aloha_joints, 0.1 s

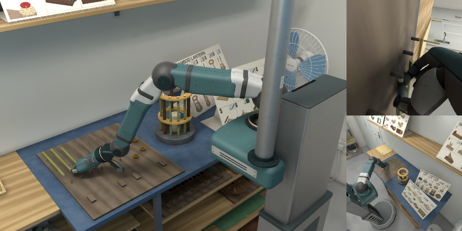R joints -40 76 78 -36 -65, 629 440 866, 80 -5 -60, 7 100 0, 0, tips 17 36 106, 19 55 108, 6 44 65. Torso joints 778. Base. Camera -541 906 1764, 67 -56 -48, -65 -76 -2
[-0.692, 1.330, 1.360, -0.621, -1.141, 0.00, 0.017, 0.036, 0.106, 0.019, 0.055, 0.108, 0.006, 0.044, 0.065, 0.778, 0.000, 0.000, 0.000]

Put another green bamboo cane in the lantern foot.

[-0.692, 1.329, 1.361, -0.622, -1.141, 0.00, 0.017, 0.035, 0.106, 0.019, 0.056, 0.108, 0.006, 0.044, 0.067, 0.778, 0.000, 0.000, 0.000]
